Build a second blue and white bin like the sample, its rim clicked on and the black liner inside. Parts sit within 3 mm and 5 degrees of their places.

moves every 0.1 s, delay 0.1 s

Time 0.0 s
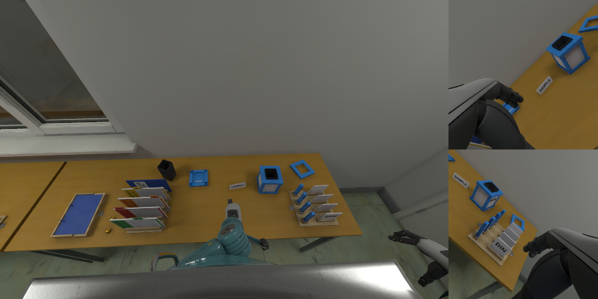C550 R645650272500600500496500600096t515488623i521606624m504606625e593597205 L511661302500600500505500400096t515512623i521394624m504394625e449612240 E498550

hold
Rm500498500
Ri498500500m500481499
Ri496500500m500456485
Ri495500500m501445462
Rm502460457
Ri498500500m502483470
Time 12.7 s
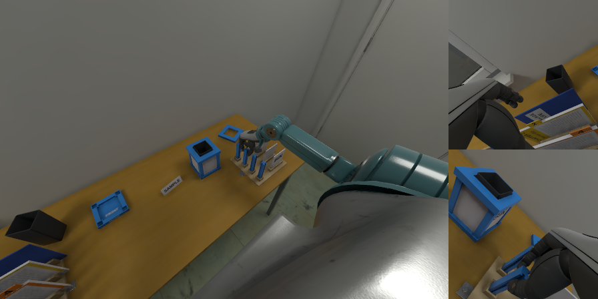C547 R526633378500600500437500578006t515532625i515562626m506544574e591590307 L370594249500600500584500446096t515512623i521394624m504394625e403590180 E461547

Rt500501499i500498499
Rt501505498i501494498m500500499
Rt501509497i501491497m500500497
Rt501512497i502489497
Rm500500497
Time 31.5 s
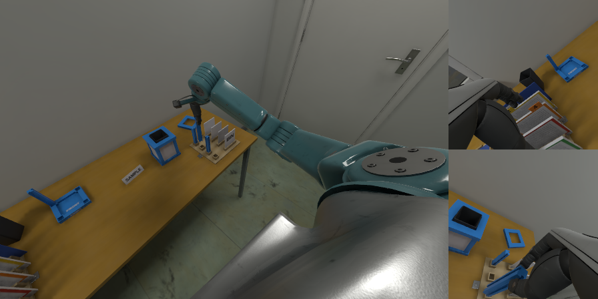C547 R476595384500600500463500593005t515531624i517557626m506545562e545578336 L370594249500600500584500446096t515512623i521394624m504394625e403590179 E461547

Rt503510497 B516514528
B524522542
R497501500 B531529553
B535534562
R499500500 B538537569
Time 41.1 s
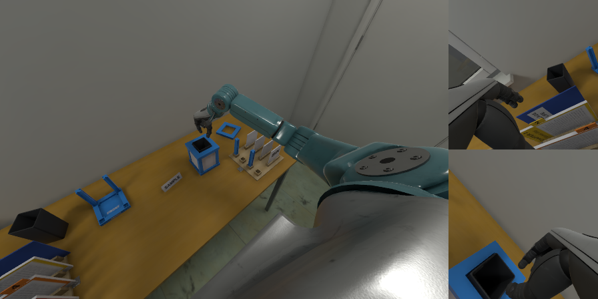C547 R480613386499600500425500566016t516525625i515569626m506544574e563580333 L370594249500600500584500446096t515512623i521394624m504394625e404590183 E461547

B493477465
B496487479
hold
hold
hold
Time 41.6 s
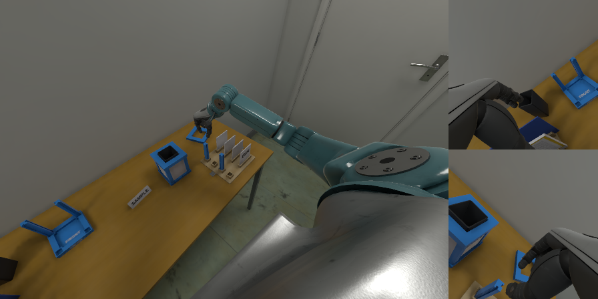C547 R480613386499600500425500566016t516525625i515569626m506544574e559580334 L370594249500600500584500446096t515512623i521394624m504394625e403590179 E461547

hold
hold
hold
hold
R500505500
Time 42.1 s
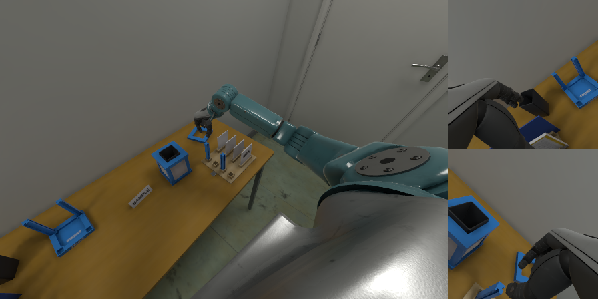C547 R480613386500600500425500566016t516525625i515569626m506544574e559580334 L370594249500600500584500446096t515512623i521394624m504394625e404590180 E461547

R501512500
R502524500
R502532501
R501533501
R501529500
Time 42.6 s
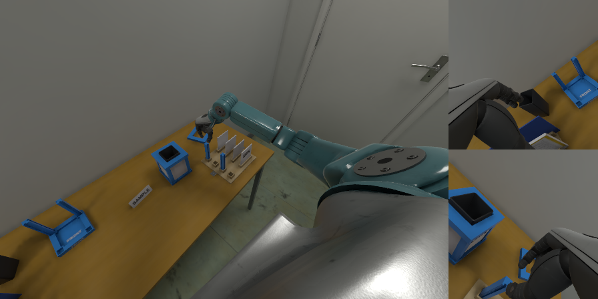C547 R481624386500600500425500566016t516525624i515569626m506544574e559584331 L370594249500600500584500446096t515512623i521394624m504394625e403590180 E461547

R500522500
R500515500
R500508500
hold
hold
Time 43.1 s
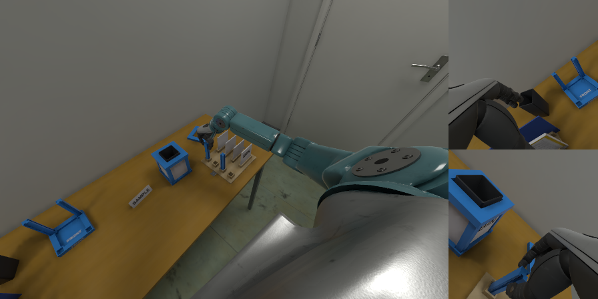C547 R481633386500600500425500566016t516525625i515569626m506544574e558586329 L370594249500600500584500446096t515512623i521394624m504394625e403590180 E461547

hold
hold
hold
R499500500
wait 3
Rt500505500i500494500
hold
Rt499505500i500493500
Rt499505500i500493500
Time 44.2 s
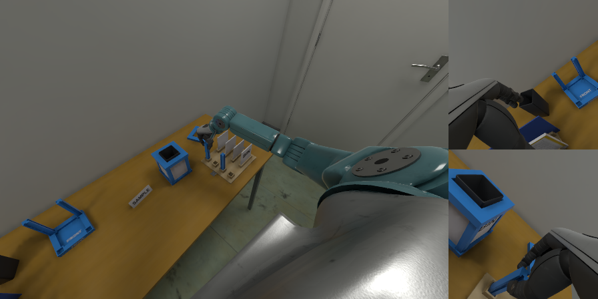C547 R481633386500600500425500566009t515530625i515563626m506544575e558586329 L370594249500600500584500446096t515512623i521394624m504394625e403590180 E461547

Rt500504500i501493500
Rt500505500i501493500
Rt501503499i501495498m500500499
Rt501507498i501492497m500500497
Rt501512496i502489495
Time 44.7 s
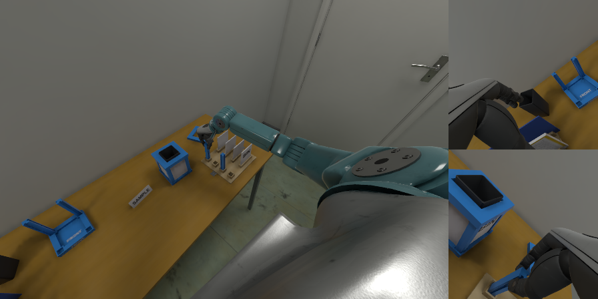C547 R481633386500600500425500566005t515531625i516558626m506544573e558586329 L370594249500600500584500446096t515512623i521394624m504394625e403590180 E461547

Rm500500497
Rm500500497
Rt501510497m500500497
R500497500m500500497
R500491500
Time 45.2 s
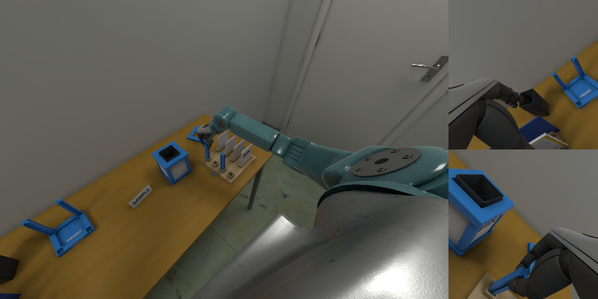C547 R481633386500600500425500566004t515532624i516558625m507544569e558586329 L370594249500600500584500446096t515512623i521394624m504394625e403590180 E461547

R500481500i501490497m500500497
R500470500
R500458500m500500497
R500448500
R498445497500496499500m500500497
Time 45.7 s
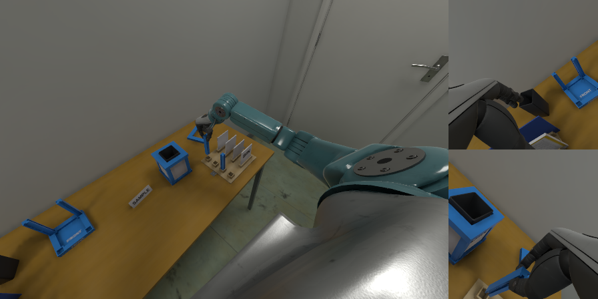C547 R481615386500600500425500566004t515532624i516558626m507544565e559581333 L370594249500600500584500446096t515512623i521394624m504394625e403590180 E461547

R496448493500492499500
R492458487500486500500
R489470481499479500500
R486483477499474500500
R484493474500471500500
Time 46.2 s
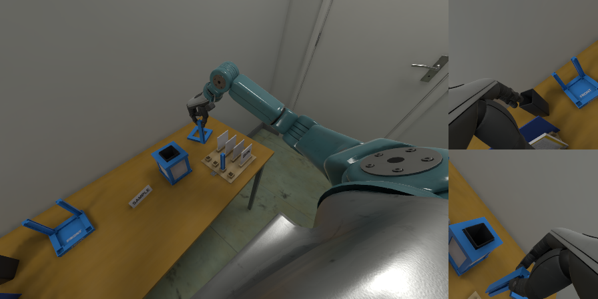C547 R476595378500600500408500540004t515532624i516558626m507544563e557574338 L370594249500600500584500446096t515512623i521394624m504394625e403590180 E461547

R484499473500470500500
R484500473499470500500
R486500475499473500500
R488500479500478500500
R492500485500484500500
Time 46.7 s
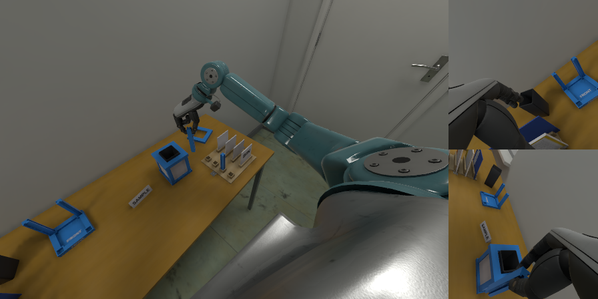C547 R469595365500600500400500491004t515532624i516558626m507544563e550573339 L370594249500600500584500446096t515512623i521394624m504394625e403590180 E461547

R494500491500489500500
R497500495499494500500
hold
hold
hold
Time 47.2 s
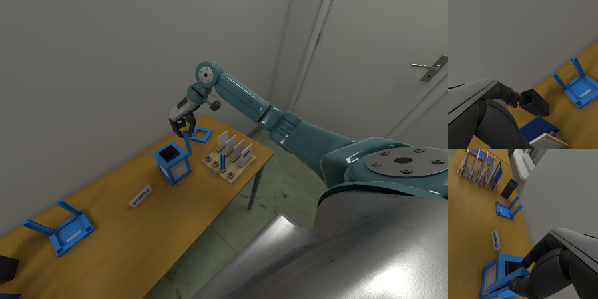C547 R467595362500600500402500481004t515532624i516558626m507544563e548573339 L370594249500600500584500446096t515512623i521394624m504394625e403590180 E461547

B500501503
B502504512
B503507524
B505511536
B506514547
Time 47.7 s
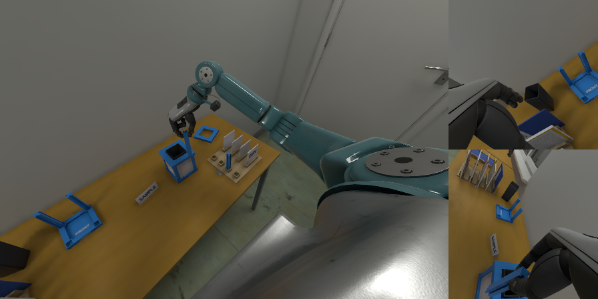C547 R467595362500600499402500481004t515532624i516558626m507544563e548573339 L370594249500600500584500446096t515512623i521394624m504394625e403590179 E461547

B507517556
R499500500501500500500 B508520564
B508522570
B508523574
B509523576
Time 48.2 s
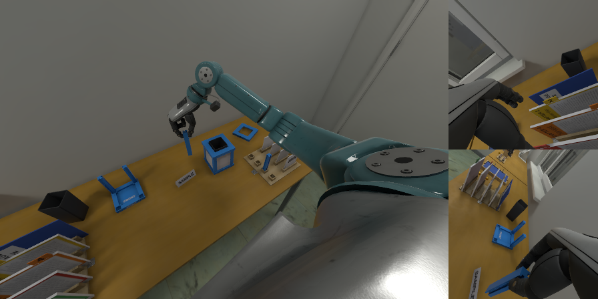C547 R467595362500600500402500481004t515532624i516558626m507544563e548573339 L370594249500600500584500446096t515512623i521394624m504394625e404590179 E461547

B509522575
B508522573
B508521568
B507518561
B506515552
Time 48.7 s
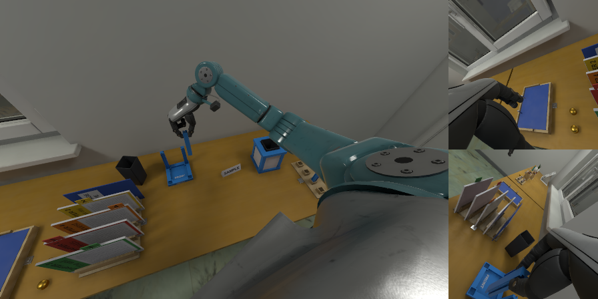C547 R467595363501600500402501481004t515532624i516558626m507544563e548573339 L370594249500600500584500446096t515512623i521394624m504394625e404590180 E461547

B505513542
B504510531
B503505519
hold
hold
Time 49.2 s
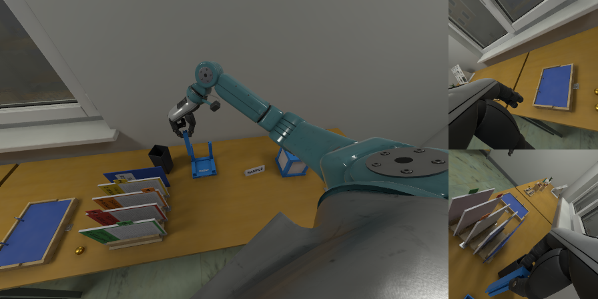C547 R467595363500600500402501481004t515532624i516558626m507544563e548573339 L370594249500600500584500446096t515512623i521394624m504394625e404590180 E461547

hold
hold
hold
hold
R500501500
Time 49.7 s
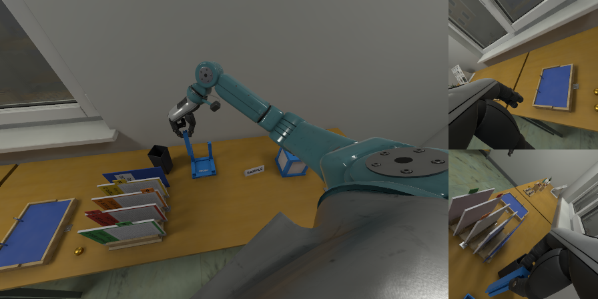C547 R467595363500600500402500481004t515532624i516558626m507544563e548573339 L370594249500600500584500446096t515512623i521394624m504394625e403590180 E461547

R500505500
R500512499
R500525499
R500536499
R500546499500500501500
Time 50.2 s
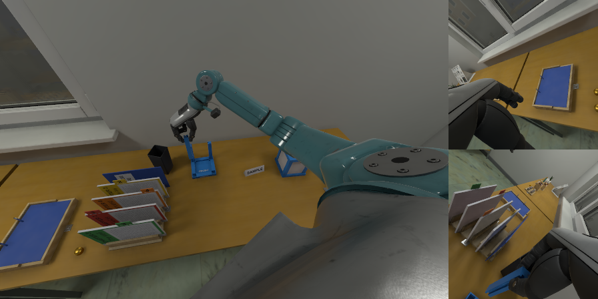C547 R467605362500600500402500481004t515532624i516558626m507544563e549577337 L370594249500600500584500446096t515512623i521394624m504394625e403590180 E461547

R500551499
R500549499
R500542500
R500530500
R500518500
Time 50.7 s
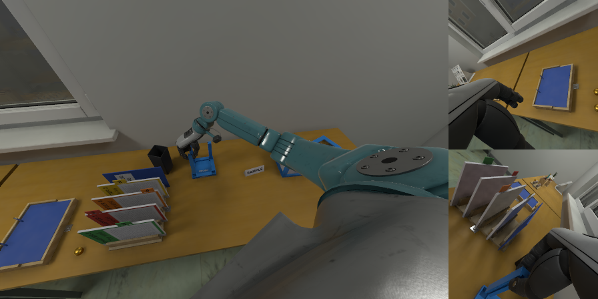C547 R467628362499600500402499481004t515532624i516558626m507544563e550585331 L370594249500600500584500446096t515512623i521394624m504394625e403590180 E461547

R500508500
hold
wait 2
R500500500
R499501500
R499502500
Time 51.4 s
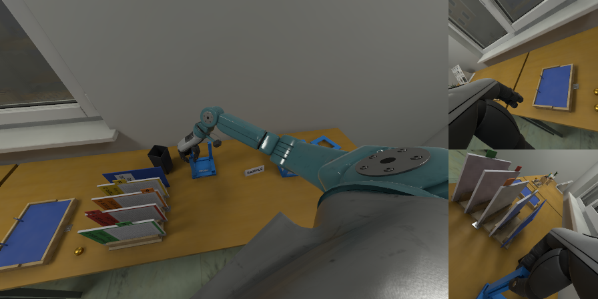C547 R467630362499600500402499481004t515532624i516558626m507544563e549585331 L370594249500600500584500446096t515512623i521394624m504394625e403590180 E461547

hold
R500503500t502510497m500501500
R500505499
R500505499
R500505500
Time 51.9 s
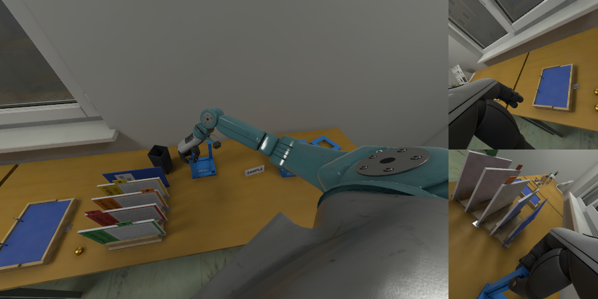C547 R466632362499600500402499481004t516533624i516558626m507545563e549586330 L370594249500600500584500446096t515512623i521394624m504394625e403590180 E461547

R500506500
R500505500
R500503500
hold
hold
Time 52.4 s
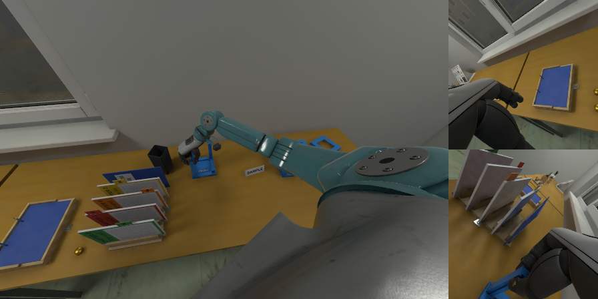C547 R466634362499600500402499481004t516533624i516558626m507545563e549587330 L370594249500600500584500446096t515512623i521394624m504394625e403590180 E461547

hold
hold
hold
R501500501
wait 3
Rt501505499i501495499
Rt499500500i500499500
Rt500499500i500501500
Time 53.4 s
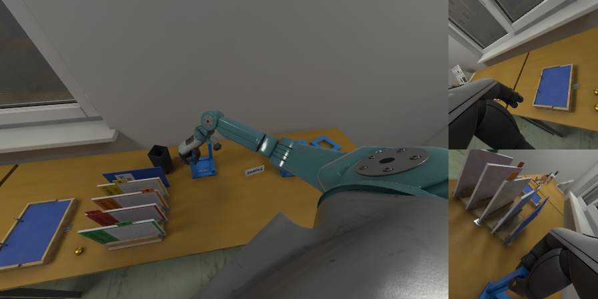C547 R467634362499600500402499481005t516532624i516559626m507545563e549587330 L370594249500600500584500446096t515512623i521394624m504394625e403590180 E461547

Rt500498500i500501500
Ri500502500
Rt500497500i499503500
Rt500493500i499508499m500498503
Rt500495500m500499504
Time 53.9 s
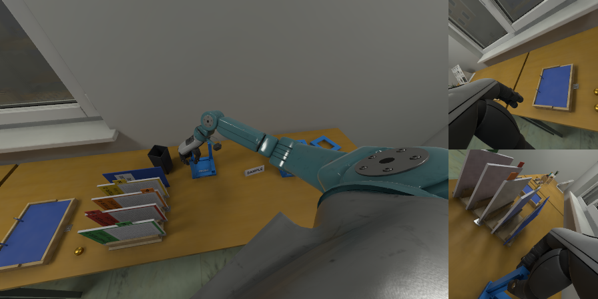C547 R467634362499600500402499481011t515528624i515563626m507544564e549587330 L370594249500600500584500446096t515512623i521394624m504394625e403590180 E461547

Rt500498500m500499507
Ri500502500
R500497500
R500490500m499500502
R500479500m499500502
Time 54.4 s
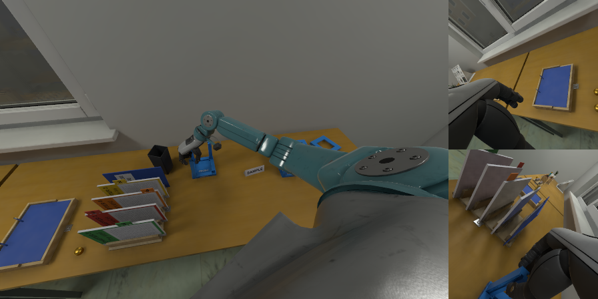C547 R467632362499600500402499481016t515525624i515569625m507543570e549586330 L370594249500600500584500446096t515512623i521394624m504394625e403590180 E461547

R500467500m500500502
R504461500500498500500m500500502
R511463501500496499500m500500502
R522474502499492499500
R535486503499487500500m500501502
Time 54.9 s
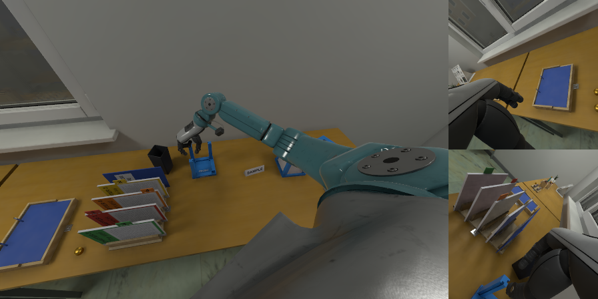C547 R472615362500600500403500475015t515525624i515569625m506543573e553580335 L370594249500600500584500446096t515512623i521394624m504394625e404590180 E461547

R546495504500482500500m500501501
R554499504500479500500
R552500504499480500500
R545501504499482499500
R534501503500487499500
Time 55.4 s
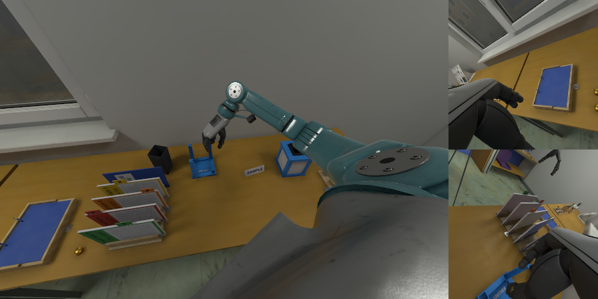C547 R497614364500600500417500444016t515525624i515569625m506544574e567576335 L370594249500600500584500446096t515512623i521394624m504394625e403590180 E461547

R522500502500492499500
R511500501500495500500
R504500501
hold
R500500500
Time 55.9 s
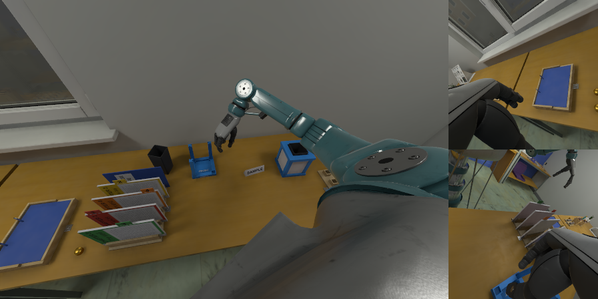C547 R503614365500600500422500437016t515525624i515569625m506544574e570575335 L370594249500600500584500446096t515512623i521394624m504394625e403590180 E461547

hold
B498498496
B494492486
B488483472
B482474458
B476467446
